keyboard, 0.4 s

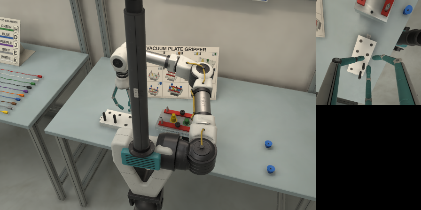R -179 1088 1149, 0 100 -1, -46 -1 -89, 30, tips 0 -21 199, 19 10 199, -18 11 199. Base. Camera 1246, -2 68 73, 100 2 0

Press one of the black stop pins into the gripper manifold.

> a53 f36 w16 q6 x1
